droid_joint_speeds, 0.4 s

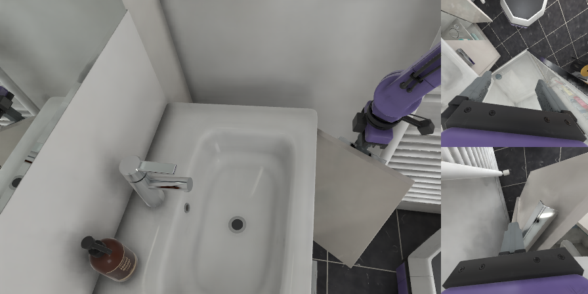R joints 157 8 -49 139 33 -16 -26, 245 -489 766, 1 -15 -99, 71 70 -10, 0. L joints 151 -13 33 52 35 -120 75, 502 -14 1110, 0 0 -100, 0 100 0, 94. Torso joints 602. Camera 704 -252 1441, -21 -55 -81, -83 54 -15

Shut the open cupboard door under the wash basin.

[-0.13, -0.09, 0.35, -0.20, 0.15, -0.02, 0.27, 1.00, 0.00, 0.00, 0.00, 0.00, 0.00, 0.00, 0.00, 0.00, 0.000]
